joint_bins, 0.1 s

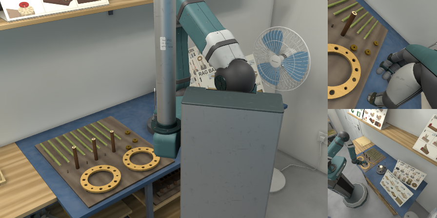R joints -46 49 139 -45 0, 316 283 999, 0 0 -100, 70 72 0, 39, tips 15 20 124, 24 74 126, 6 74 125. Torso joints 888. Base. Camera -846 -12 1764, 85 21 -48, 23 -97 -2

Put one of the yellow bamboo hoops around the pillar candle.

119 134 129 121 128 115 128 127 128 128 128 128 128 129 128 128 128 128 128
